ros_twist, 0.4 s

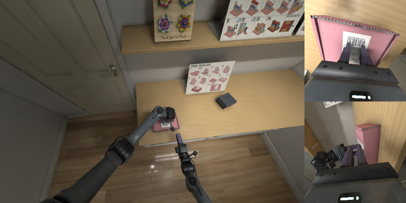R 341 -195 114, 98 13 -18, -17 -2 -98, 14. L 454 -110 85, 3 0 -100, -13 99 0, 30. Base. Head 0 63. Camera 223 0 911, 45 0 -89, 0 -100 0

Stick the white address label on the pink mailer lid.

right_twist: {linear: {x: 0.000, y: 0.000, z: 0.000}, angular: {x: 0.00, y: 0.00, z: 0.00}}
right_gripper: {position: 0.014}
left_twist: {linear: {x: -0.069, y: -0.011, z: -0.016}, angular: {x: 0.00, y: 0.00, z: 0.00}}
left_gripper: {position: 0.030}
cmd_vel: {linear: {x: 0.000, y: 0.000}, angular: {z: 0.000}}
head: {pan: 0.00, tilt: 0.00}
